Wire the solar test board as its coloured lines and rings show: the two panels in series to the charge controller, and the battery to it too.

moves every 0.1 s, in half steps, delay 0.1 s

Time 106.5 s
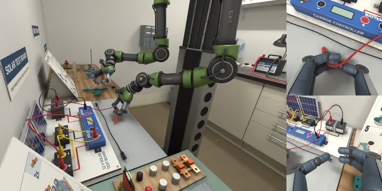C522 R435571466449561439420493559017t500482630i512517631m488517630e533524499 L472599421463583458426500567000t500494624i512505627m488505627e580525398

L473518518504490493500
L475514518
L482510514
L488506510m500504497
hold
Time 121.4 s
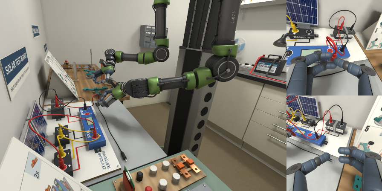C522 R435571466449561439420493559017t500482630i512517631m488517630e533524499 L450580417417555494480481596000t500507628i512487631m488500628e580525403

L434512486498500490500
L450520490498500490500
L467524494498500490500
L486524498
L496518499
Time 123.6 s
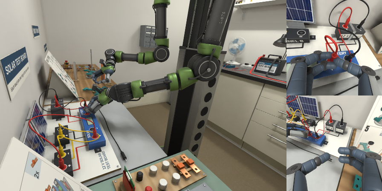C522 R435571466449561439420493559017t500482630i512517631m488517630e533524499 L438589415421561493479484597000t500506628i512487631m488501627e565525403

L501504499500502500500i500524483m500510492
hold
hold
hold
L503502500
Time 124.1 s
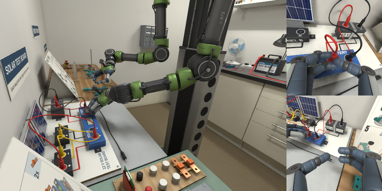C522 R435571466449561439420493559017t500482630i512517631m488517630e533524499 L438590415421561493480485597000t500506628i512486631m488502627e565525403

hold
hold
hold
hold
L504506501
L506508500
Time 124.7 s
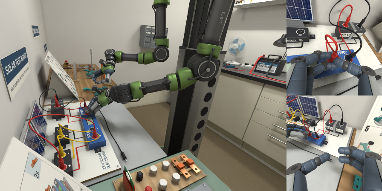C522 R435572466449561439420493559017t500482630i512517631m488517630e533524499 L438590415421561493480485597000t500506628i512486631m488502627e565525403

L506514500i500524482
L504516498
L503518500
L506520500
L506518500
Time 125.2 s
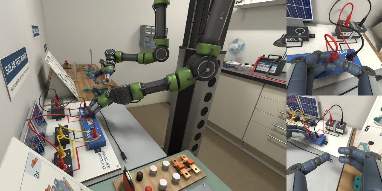C522 R435571466449561439420493559017t500482630i512517631m488517630e533524499 L438592415421561493480485597000t500506628i512486631m488502627e564525403

hold
Lt500480483i500522487
hold
hold
R503500500 L503504500i500522487m500509493
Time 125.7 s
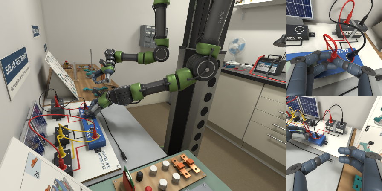C522 R435571466449561439420493559017t500482630i512517631m488517630e533524499 L438593415421561493480485597000t500506627i512486631m488502626e564525403

R501502499t500503498i500498499m500498499 L501500501t500487489i500517491m500503497
Rt500502500i500498500m500498500 Lt500499497i500507496m500492501
Rt500504498i500497499m500497499 L501498501t500508502i500500499m500484504
R501502499506498500500t500507496i500494498m500494498 L513490501500500500500t500510502i500499499m500483504
R503506497510496501500t500501500i500499500m500499500 L527480503499502499500t500510503m500484505
R504514493521492500500t500498502i500501501m500501501 L551464506492506490500m500488503
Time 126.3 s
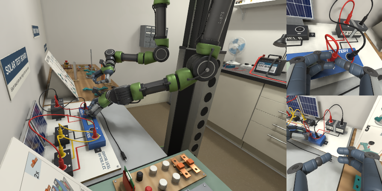C522 R435572466450562439419492559007t500488627i512512629m488512629e533524499 L439592415421561493480485597009t500513629i512486631m488488629e566525403

R507520490531488501500 L571448508485512484500t500501501m500498501
R506526487543486504500 L590442509475518471500t500499500m500502500
R506528484548484503500 L597448507467524462500
R506530484553482505500 L596466498465526458500
R504528484553480505500 L591482489465526458500
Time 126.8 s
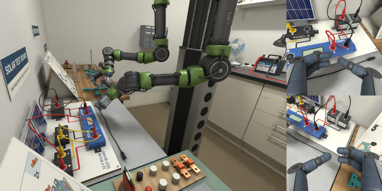C522 R436578463454575453415477547012t500485629i512514630m488514630e532524502 L455582417432573492491502600014t500516630i512486630m488485631e580525403

R505528486553480505500 L582496466464526456500
R505528486552482502500 L574502446463528455500m500501500
R505526486552482502500 L564504421461528451500
R504524487554482503500 L557506408459530449500
R505524488554482503500 L549506399458530448500
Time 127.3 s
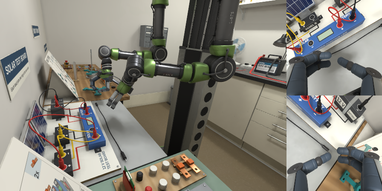C522 R436584461456588479411461522012t500485629i512514630m488514630e526525504 L472582407456588481515528595013t500516630i512486630m488486631e579525404

R505522488554482503500 L546508396458532448500
R504520490551482503500 L545508395458532448500
R504520490551480503500 L546508396458532448500
R505518491551480503500 L546508396455532451500
R505518491554480503500 L546512399454532455500
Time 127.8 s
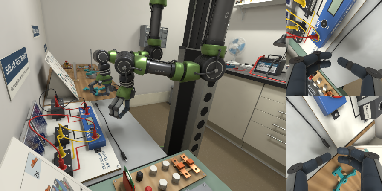C522 R437589459455589508411455492012t500485629i512514630m488514630e517525501 L483584384483590460549543576013t500516630i512486630m488486631e569525403

R504516493554482503500 L543518399454532458500
R504516493553482505500 L538526402456532460500
R504514496548484503500 L527534414464526459500
R504510496541484505500 L517540428473520462500
R503508497530488503500 L506538452486512468500
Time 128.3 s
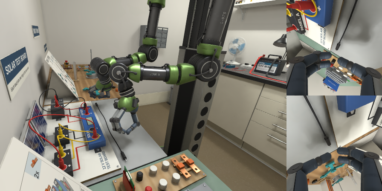C522 R437593458449579534415461464012t500485629i512514630m488514630e510525493 L491588362497577436576543549013t500516630i512486630m488486631e562525402

R501506499519492503500 L501530469493506478500
L499518486
R501502501504498501500 L500510494500500494500
hold
hold
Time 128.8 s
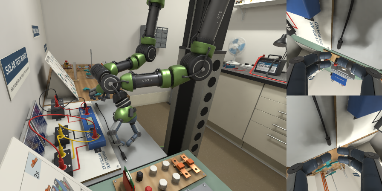C522 R437594458446574541418464455012t500485629i512514630m488514630e508524490 L491593357505574433583535544013t500516630i512486630m488486631e556525401

hold
R501506501 L501508501
R503516503 L501516501
R502528504 L501530501
R502536504500502497500 L500536503
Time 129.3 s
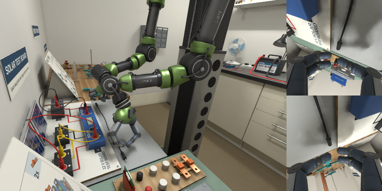C522 R437595458446573541418465455012t500485629i512514630m488514630e508524490 L491595357505574433583534544013t500516630i512486630m488486631e556524401

R502540504 L500540503
R503536503 L500536503
R501528501 L501528501
R501518501 L503518503
hold
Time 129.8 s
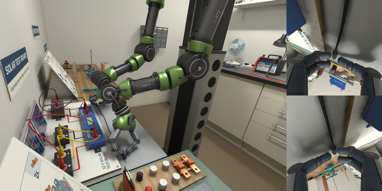C522 R437603459447574542417466456012t500485629i512514630m488514630e506524488 L491603357505574433583534544013t500516630i512486630m488486631e553524401

hold
hold
hold
R501502501t500502501m500498500 L501502499t500498501m500503500
Rt500504501m500495500 Lt500496501m500505500
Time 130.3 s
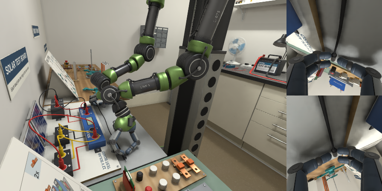C522 R438604459447574541417466456011t500486629i512515631m488514630e506524488 L491604357505574433583534544012t500515629i512485630m488486631e553524401

Rt500504501 Lt500496500m500505499
Rt500504500m500495500 L501502501t500495500m500505499
Rt500500501m500495500 Lt500495500m500505500
R500502500t500499500m500495500 Lt500498498i500502499m500502499
Rm500495500 L501502501t500498498i500503499m500503498
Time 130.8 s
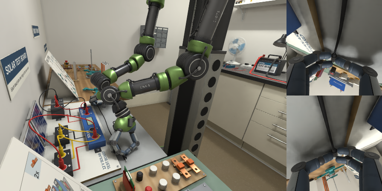C522 R438604459447574541417466456005t500490630i512515631m488509630e506524487 L491604357505574433583534544005t500510630i512485630m488490631e553524401

Rt500505498i500497499m500498499
Li500503499
Rt500505498 Lt500497499m500502500
Ri500496498m500499500 Lt500497498i500504498
Rt500504498i500495498 Li500505498m500502499
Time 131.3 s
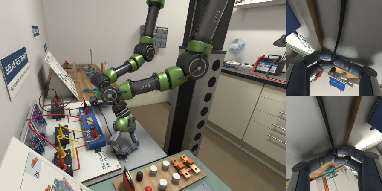C522 R438604459447574541417466456001t500492629i512515631m488506629e505524487 L491604357505574433583534544002t500509628i512486630m488493629e553524400

Rm500498500 Lt500496498m500502499
Rt500504498i500494498m500498499 Li500506498m500502499
R501496501t500505497i500493497m500498499 L501498501m500502499
R506482500497502500500m500498499 L502488504503498506500t500496498i500507497m500502499
R513462495492504500500t500506497i500493497m500498499 L503474508506494511500t500495497m500502499
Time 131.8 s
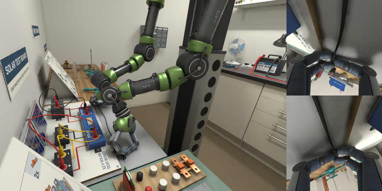C522 R438604459447574541417466456000t500493629i512514630m488504629e506524488 L491604357505574433583534544000t500508628i512486630m488495628e553524401

R523434486474512498500i500492497m500498499 L505458515515484525500i500508497m500502499
R534412474459520498500t500506496i500491496 L507448520526476537500t500494497
R544408461446526497500t500507496m500497499 L504446525530470547500i500509496m500503499
R550418448440530497500i500490495m500497498 L501448528532468551500t500493496
R554438432438530497500t500508495m500497498 L497452533532468551500t500493496i500510495m500503499
